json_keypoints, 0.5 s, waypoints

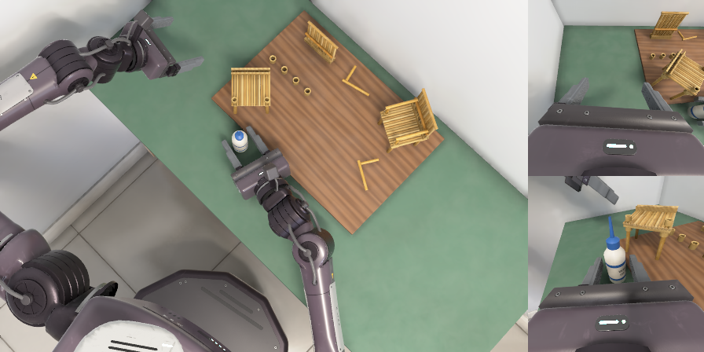R 489 162 34, 42 86 -28, 90 -44 0, 48. L 585 364 97, 72 -27 -64, -35 -94 1, 98. Base. Camera 234 -62 1330, 17 10 -98, 55 -84 0
{"right": {"points": [438.6, 58.6, 67.8, 458.5, 177.1, 34.1, 519.8, 147.0, 33.7]}, "left": {"points": [499.2, 396.8, 174.7, 564.7, 308.9, 98.0, 605.6, 419.9, 96.9]}, "base": [0.0, 0.0, 0.000]}

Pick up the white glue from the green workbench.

{"right": {"points": [438.5, 58.8, 67.1, 468.0, 172.8, 34.0, 510.5, 151.9, 33.9]}, "left": {"points": [499.3, 397.1, 174.5, 564.8, 309.1, 97.9, 605.7, 420.2, 96.7]}}
